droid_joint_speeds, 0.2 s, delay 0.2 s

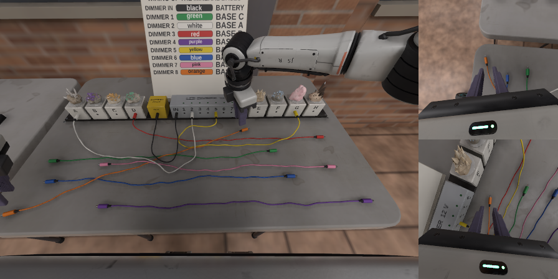R joints 96 15 -106 74 -93 82 133, 565 -112 81, 14 -18 -97, -95 -30 -8, 26. L joints 93 94 -101 126 -113 102 137, 281 520 96, -11 42 -90, 96 26 0, 26. Torso joints 285. Base. Head 0 53. Camera 144 0 506, 61 0 -79, 0 -100 0

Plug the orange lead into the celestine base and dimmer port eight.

[0.00, 0.00, 0.00, 0.01, 0.00, 0.00, 0.00, 0.80, -0.06, -0.01, -0.05, -0.02, -0.05, -0.09, 0.03, 0.80, 0.002, 0.000, 0.000, 0.00, 0.00, 0.00]
